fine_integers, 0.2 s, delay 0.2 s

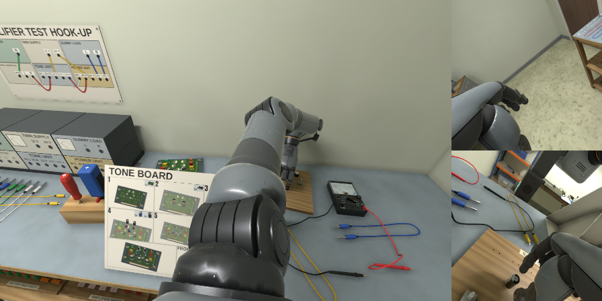R -111 -684 61, -1 5 -100, 26 97 4, 11, tips 17 27 124, 25 66 125, 6 44 75, -13 40 67. L 556 242 384, 0 0 -100, -100 0 0, 96, tips 17 13 122, 29 -106 123, 6 -107 125, -18 -107 121. Base. Head -83 35. Camera 61 -87 608, 10 -81 -58, -99 -12 0
-11136,-68428,6098,-4076,-30994,-703,1127,1675,2695,12359,2522,6581,12492,560,4362,7457,-1311,4028,6667,55621,24167,38355,22213,-22206,-2,9600,1694,1270,12194,2906,-10599,12348,560,-10692,12459,-1799,-10702,12099,0,0,0,-14495,6188

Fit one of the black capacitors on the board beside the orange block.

-11303,-67774,4202,-3937,-31012,-709,1259,1675,2595,12359,2522,6681,12492,560,4402,7421,-1313,4028,6678,55598,24166,38370,22214,-22208,2,9600,1694,1270,12194,2906,-10599,12348,560,-10692,12459,-1799,-10702,12099,-4,-1,-1,-14474,6190
